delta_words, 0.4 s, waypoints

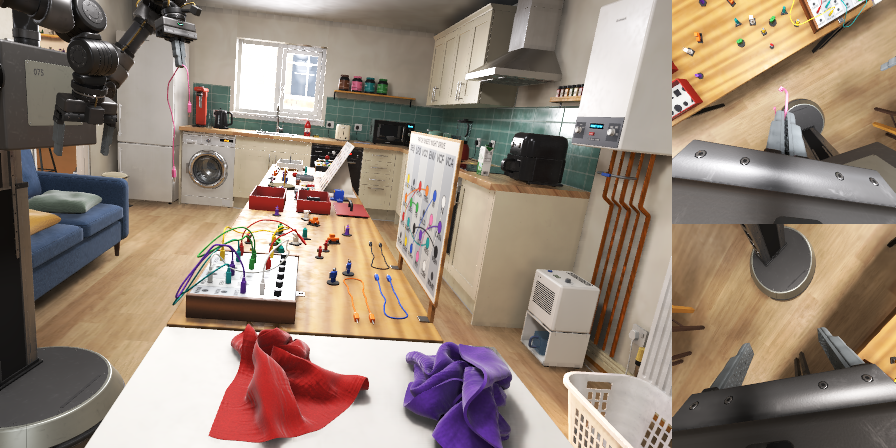R -566 134 1050, -23 96 17, 61 0 79, 90. L -483 -104 1456, 20 96 -17, -63 0 -78, 2. Base. Camera 1215, 2 23 97, 100 -10 0

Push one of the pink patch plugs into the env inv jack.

R left 2 near 4 tipaway 0 L left 1 up 1 near 4 cw 1 close 2 B500500394
